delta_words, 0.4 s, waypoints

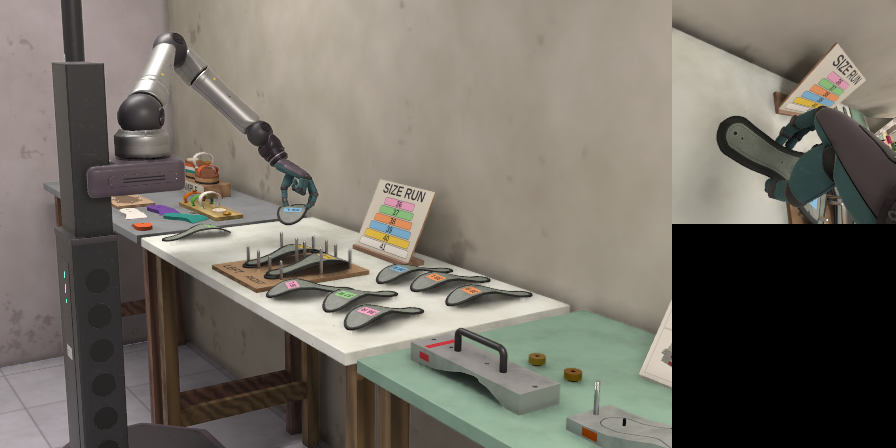R -111 484 2552, -2 97 -26, 99 -1 -11, 44, tips 14 14 124, 24 71 125, 7 76 125, -10 42 56, -22 42 51. Base. Camera 601, 0 21 98, 100 0 0

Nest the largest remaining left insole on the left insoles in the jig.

R left 12 up 9 near 60 tipnear 1 ccw 31 close 15t503528494i499485496m499487496r500500500l501499501 B500500500
